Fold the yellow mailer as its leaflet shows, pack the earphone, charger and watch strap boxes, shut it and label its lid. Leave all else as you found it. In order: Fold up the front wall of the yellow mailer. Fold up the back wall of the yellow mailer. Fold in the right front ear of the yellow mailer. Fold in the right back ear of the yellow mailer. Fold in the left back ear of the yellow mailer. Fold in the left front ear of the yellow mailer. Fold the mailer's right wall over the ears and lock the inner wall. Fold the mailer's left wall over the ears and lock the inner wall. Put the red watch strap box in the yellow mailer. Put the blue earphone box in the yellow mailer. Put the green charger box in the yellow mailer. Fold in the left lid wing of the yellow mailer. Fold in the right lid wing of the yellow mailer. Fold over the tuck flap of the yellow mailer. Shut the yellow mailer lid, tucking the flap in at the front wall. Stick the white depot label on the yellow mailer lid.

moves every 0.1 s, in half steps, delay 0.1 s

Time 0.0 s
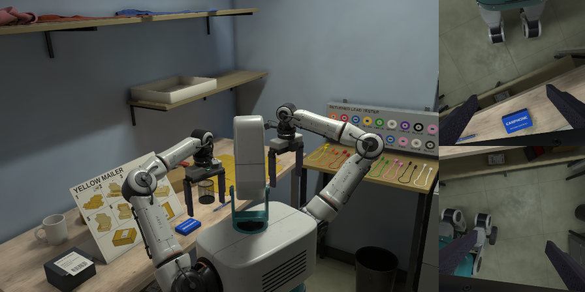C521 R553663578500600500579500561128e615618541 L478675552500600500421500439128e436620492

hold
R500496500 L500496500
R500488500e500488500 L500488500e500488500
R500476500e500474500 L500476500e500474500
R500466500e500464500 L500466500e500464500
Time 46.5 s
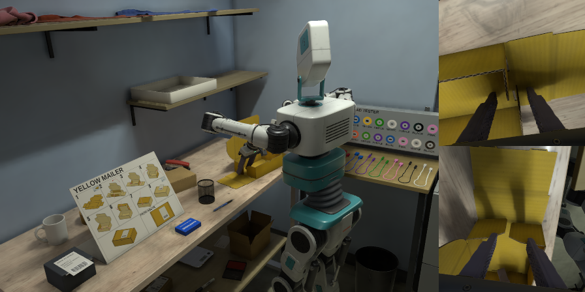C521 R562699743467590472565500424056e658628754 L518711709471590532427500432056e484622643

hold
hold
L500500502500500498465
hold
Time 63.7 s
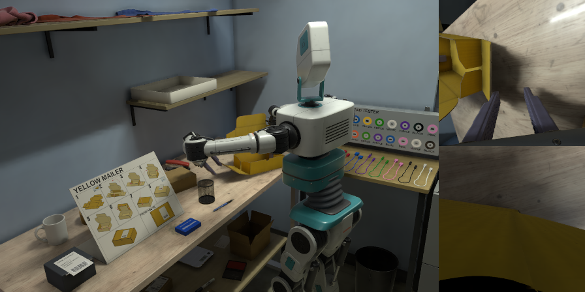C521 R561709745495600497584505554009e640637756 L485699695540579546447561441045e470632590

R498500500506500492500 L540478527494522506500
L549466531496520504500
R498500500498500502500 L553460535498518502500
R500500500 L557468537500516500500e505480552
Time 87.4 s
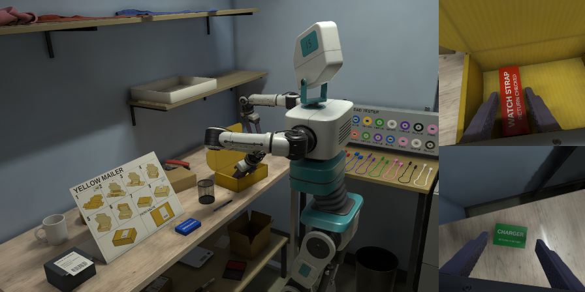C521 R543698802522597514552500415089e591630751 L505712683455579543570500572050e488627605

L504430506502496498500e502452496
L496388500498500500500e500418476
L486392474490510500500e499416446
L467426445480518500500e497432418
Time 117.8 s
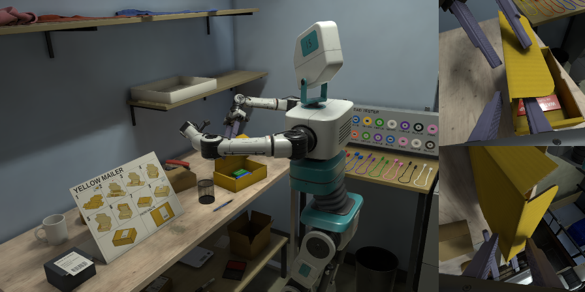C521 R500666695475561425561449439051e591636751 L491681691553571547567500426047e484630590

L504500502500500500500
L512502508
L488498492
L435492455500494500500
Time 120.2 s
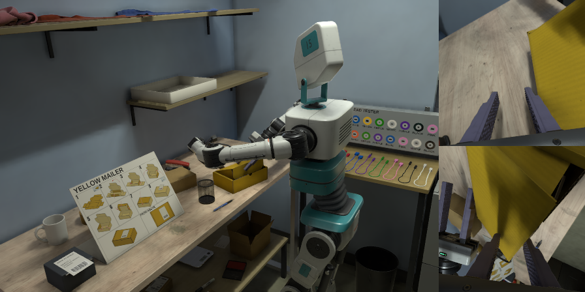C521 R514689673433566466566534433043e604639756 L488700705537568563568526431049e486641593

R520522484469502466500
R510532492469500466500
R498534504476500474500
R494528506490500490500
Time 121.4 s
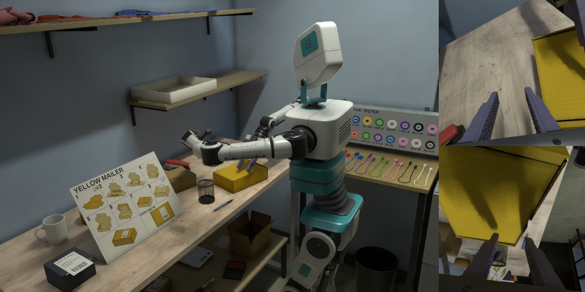C521 R516691673449571451570500428050e605636757 L481688699537566565570526433042e484636586

R485484546500504500500 L480476392516486480500
R487484546500504500500 L482474394516486482500
R487482546500506500500 L482474396516486482500
R487484544 L482474396516486482500
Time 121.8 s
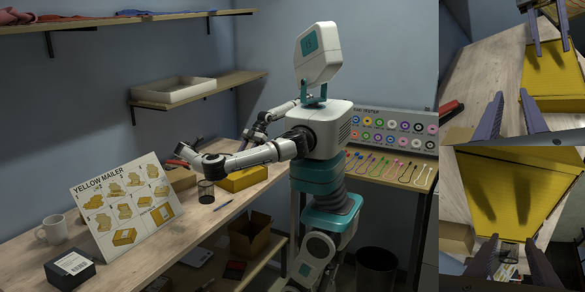C521 R513687683448571452567500426050e609633758 L476682675537553576581522445031e488639558

R487484546500504500500 L482472394514488482500e541492415
R485482550500506500500 L480472394514488480500e545484421
R485482550500506500500 L478474396516484480500
L468484398518478476500
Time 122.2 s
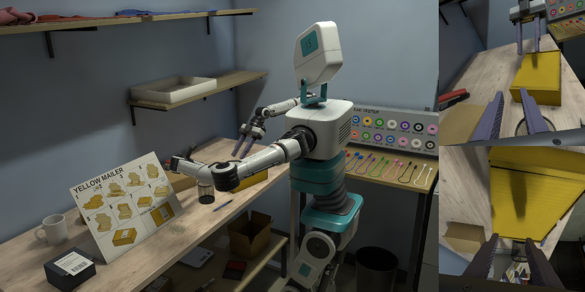C521 R510683693446571454564500424050e613632759 L472675651535538585589516457031e498638538

R500498502 L456494401520470470500
R502502494 L446504403521464464500
L440508405523460460500
L440508405523458460500
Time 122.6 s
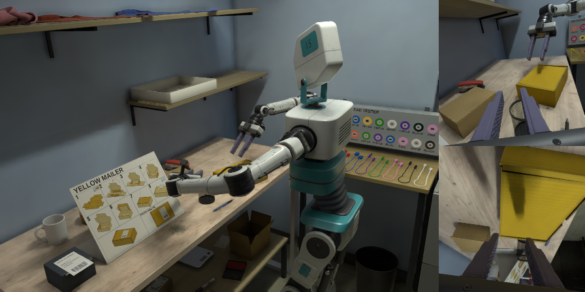C521 R509681696445571455563500423050e613632759 L461674626517516597598496483031e510636524

L438508403521456460500
L438506401523456460500
L436508401523456458500
L436508399523456458500
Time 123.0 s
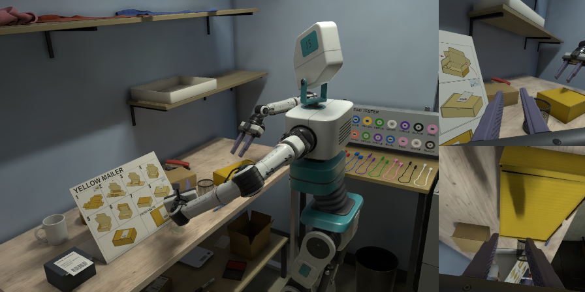C521 R509681696445571455564500423050e613632759 L449675607490499600595470509031e515633520

L436506397525454460500
L436508395525454464500
L434512397523454466500
L434514397522454470500
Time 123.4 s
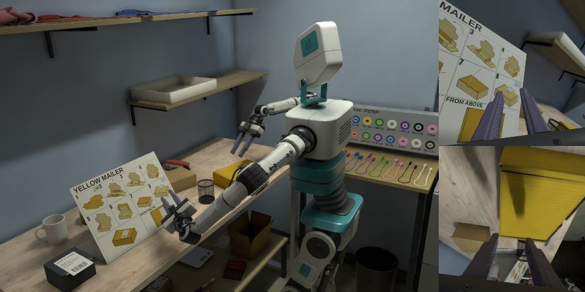C521 R509681696445571455563500423050e613632759 L435677584455490589573439530031e518631517

L434516395522454476500
L434516393524454476500
L434518393524454474500
L434516393522454476500
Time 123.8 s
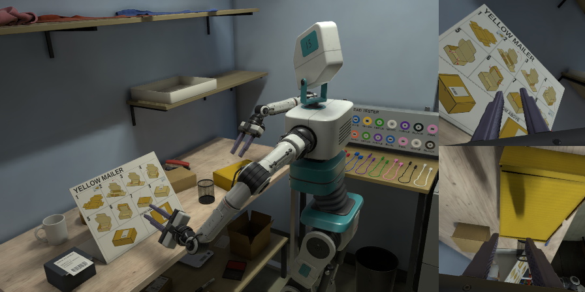C521 R509681696446571455563500423050e613632759 L421681560426489566546420538031e519630517

L434516395522452476500
L432516395524452474500
L432516395524454474500
L434516395524454476500
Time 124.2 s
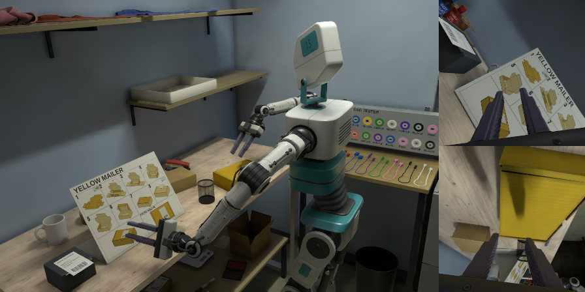C521 R509681696446571455563500423050e613632759 L404685533405499531512406533031e518630517

L434516397522454476500
L436524401517458466500
L445530409513466458500
L469520444508482472500
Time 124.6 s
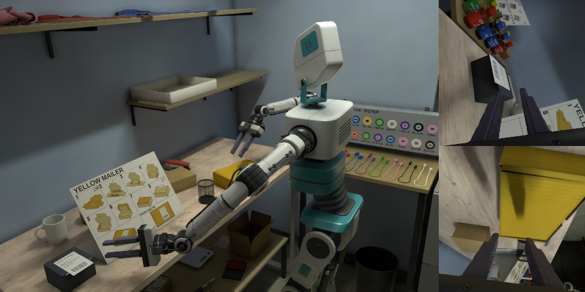C521 R509681696446571455563500423050e613632759 L392689513401515503486403520031e517632518

L490508482502494490500
hold
hold
hold
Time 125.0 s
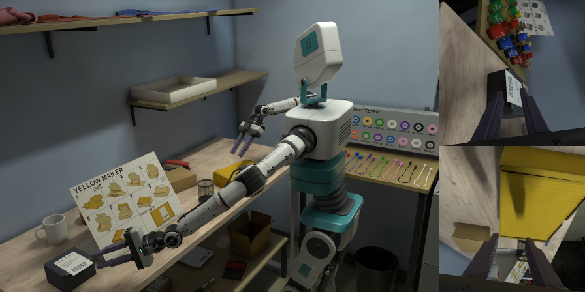C521 R509681696446571455563500423050e613632759 L388691505404527496473405515031e516633519

hold
hold
L500498500
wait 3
R500500500500500500460 L484506498
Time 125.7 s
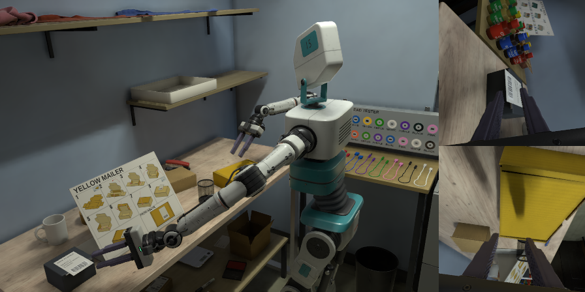C521 R509681696446571455563500423050e613632759 L388691505404527496473405515031e516633519

R500500500500500500460 L468510497
R498502500500500500460 L460514499
L462512497500498498500
R500500500500500500460 L472508496
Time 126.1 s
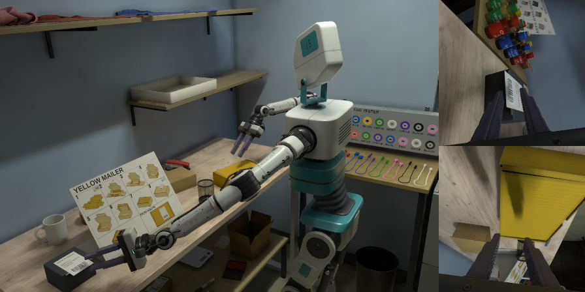C521 R509682696445571455563500423023e613632759 L380694505404528496472405515031e510641525

R502498500500500500477 L482504498
hold
R500500500
hold
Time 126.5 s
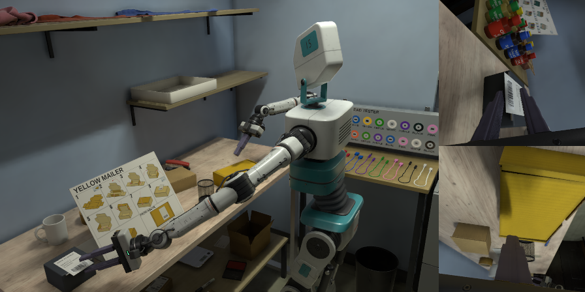C521 R509681696446571455563500423000e613632759 L378694505404528495472405515031e508643528

hold
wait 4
L500500498
hold
hold
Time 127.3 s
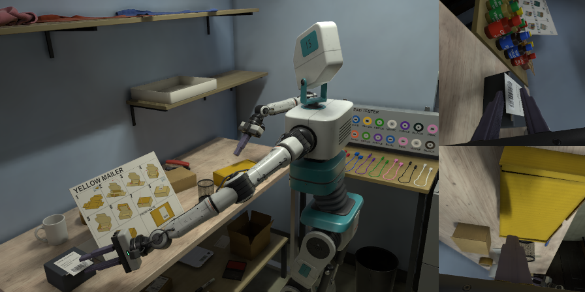C521 R509682696446571455563500423000e613632759 L378694504404528495472405515031e508643528

hold
L500500500500500502469
hold
hold
hold
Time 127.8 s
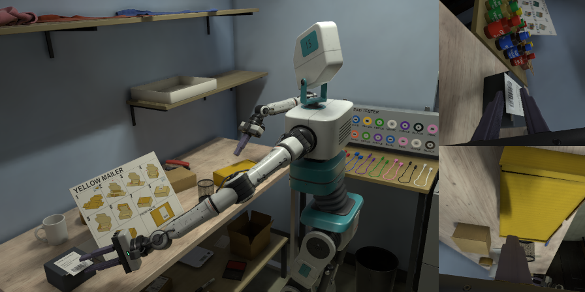C521 R509682696446571455563500423000e613632759 L378694505404527495473405515031e508643528

hold
hold
hold
hold
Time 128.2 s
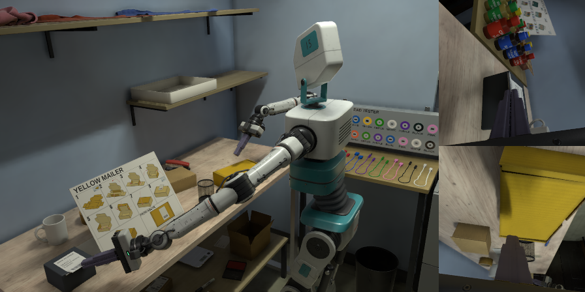C521 R509682696445571455563500423000e613632759 L378694505404526495473405515000e508643528

L510488500
L520476500
L530470502
L528466504
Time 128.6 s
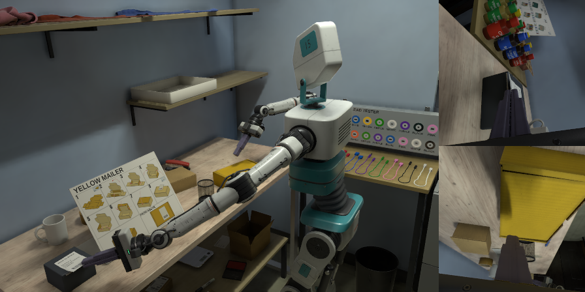C521 R508682696446571455563500423000e613632759 L380692504404527495473405515000e510640525

L516436504
L510404502
L506426502
L502476504
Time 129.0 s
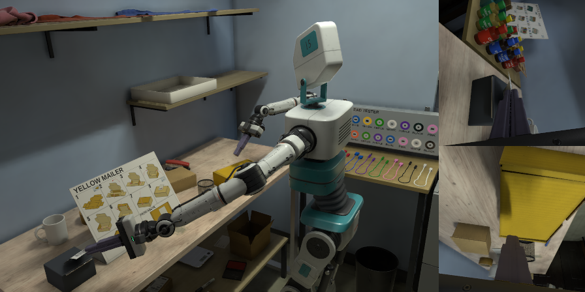C521 R509682696446571455563500423000e613632759 L384678504404527495473405515000e517630518

hold
L500502500
hold
hold
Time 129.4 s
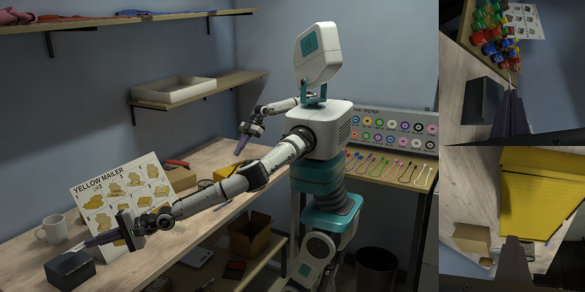C521 R509682696446571455563500423000e613632759 L384675505404527495472405515000e518628517

B499500500
B492500500
B479500500
B464500500
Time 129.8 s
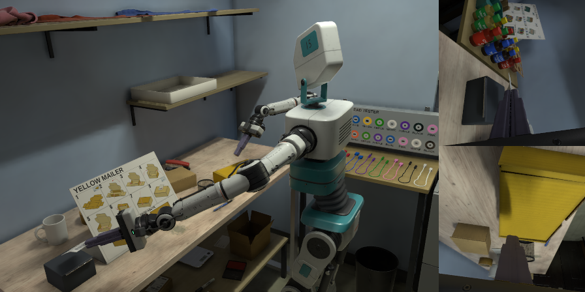C521 R510682695446571455563499423000e617632757 L386675504404527495472405515000e521628515

B452500501
B445500501
B443500501
B445500500
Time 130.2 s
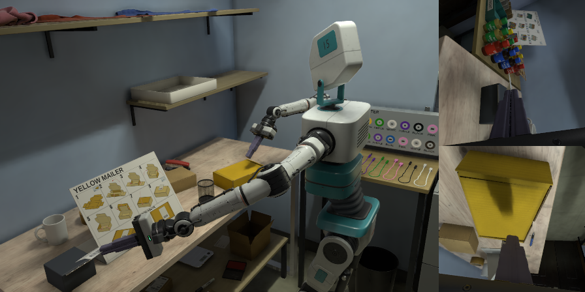C521 R529682683446571455564500423000e636632744 L405675491404527495473405515000e541628502

B451500500
B460500500
B473500501
B488500501
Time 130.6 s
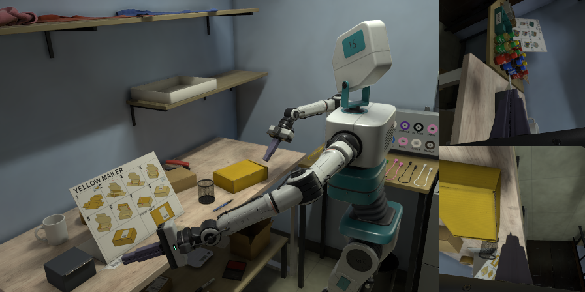C521 R545681672445571455564500423000e649632736 L421674481404527495473405515000e555628494

L496502502500500498500
hold
L498500500
hold
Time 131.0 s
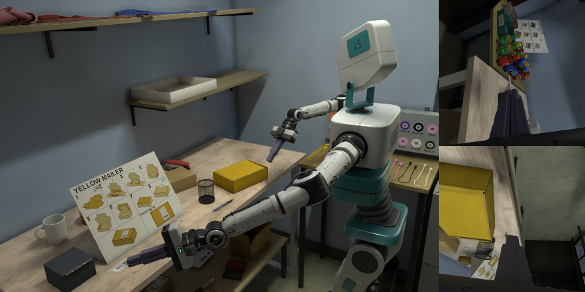C521 R547682671446571455564500423000e651632734 L423675479404528495472405515000e557628492

hold
hold
hold
hold
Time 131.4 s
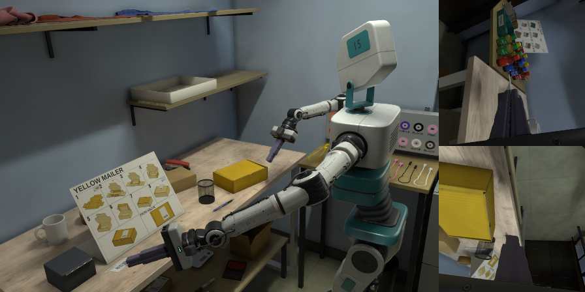C521 R547682671446571455564500423000e651632734 L423675479404528495472405515000e557628492

hold
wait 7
L498504512502502496500
L498508520504504490500
L498508518504504490500e498496502
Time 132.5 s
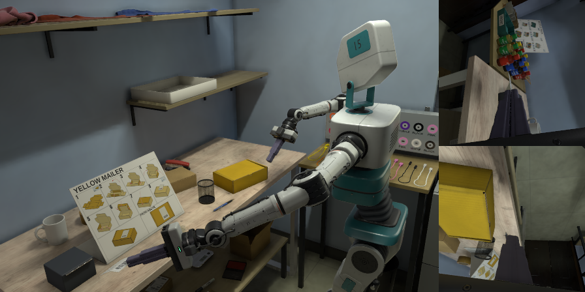C521 R547682671446571455564500423000e651632734 L423675480404529495471405514000e557628492

L498506516504504492500
L498510520504506490500e478460518
L498508518504508488500
Re500498500 L498512518504508488500e459430537
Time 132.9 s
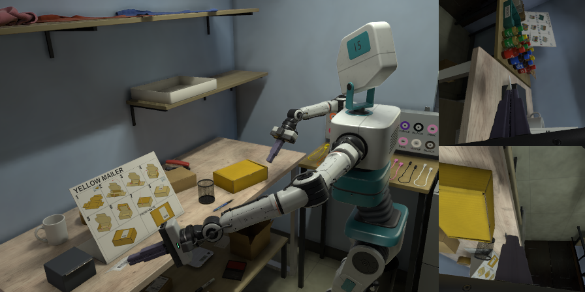C521 R547682671446571455564499423000e651632734 L423676484407535498465407513000e557628492

L494516530506510490500
L493520534506512488500e486520508
L497536540508512484500
L497524558508512478500
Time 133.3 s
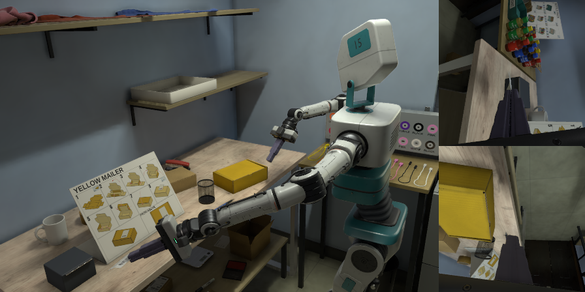C521 R547682671446571455564500423000e651632734 L422678489410543503457410512000e555628493

L499526592511516468500
L511522586510510476500
L525506556502502494500
L535494533498500506500e520384478
